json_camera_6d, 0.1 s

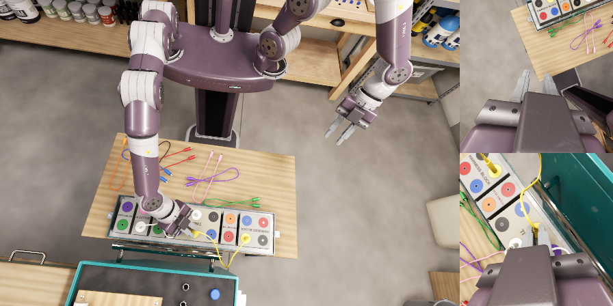R -127 259 761, 40 64 66, -53 75 -40, 11. L 320 -50 702, -36 69 62, -79 -58 19, 30. Base. Camera 873, 11 -41 -90
{"right": {"position": [-0.127, 0.259, 0.761], "rotation": [0.747, 0.185, -0.639, -0.528, 0.750, -0.400], "gripper": 0.011}, "left": {"position": [0.320, -0.050, 0.702], "rotation": [-0.497, 0.424, -0.757, -0.790, -0.582, 0.192], "gripper": 0.030}, "base": [0.000, 0.000, 0.000]}

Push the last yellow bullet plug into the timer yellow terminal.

{"right": {"position": [-0.128, 0.265, 0.775], "rotation": [0.751, 0.196, -0.630, -0.530, 0.749, -0.398], "gripper": 0.000}, "left": {"position": [0.320, -0.049, 0.702], "rotation": [-0.497, 0.426, -0.756, -0.790, -0.583, 0.191], "gripper": 0.030}, "base": [0.000, 0.000, 0.000]}
